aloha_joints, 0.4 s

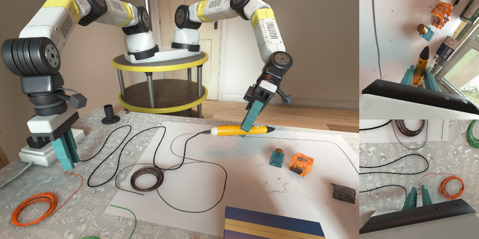R joints 40 69 18 41 -27 67 -84, 681 -561 43, 1 0 -100, 86 -51 1, 16. L joints 8 76 22 61 51 35 -2, 829 -114 69, 33 -80 -51, 55 -27 79, 31. Camera 1189 -504 368, -79 41 -46, 48 88 -4
[0.131, 1.325, 0.385, 1.070, 0.882, 0.609, -0.028, 0.28, 0.703, 1.210, 0.318, 0.720, -0.463, 1.162, -1.462, 0.15]

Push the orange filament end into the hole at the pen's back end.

[0.131, 1.326, 0.385, 1.069, 0.882, 0.609, -0.027, 0.00, 0.700, 1.227, 0.308, 0.705, -0.464, 1.159, -1.441, 0.15]
